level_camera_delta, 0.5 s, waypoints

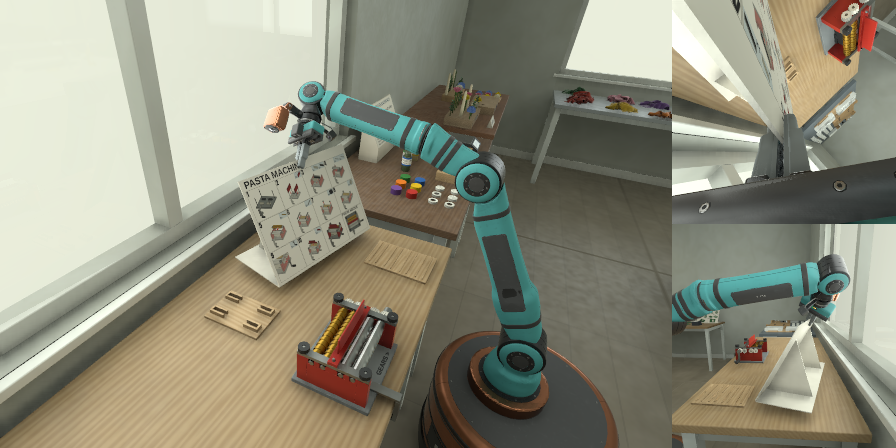R -80 453 1057, -12 67 -74, 67 -49 -56, 3. Base. Camera 740, 3 53 85, 100 -6 0

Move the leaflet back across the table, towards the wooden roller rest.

R499526503499501500497 B500500500
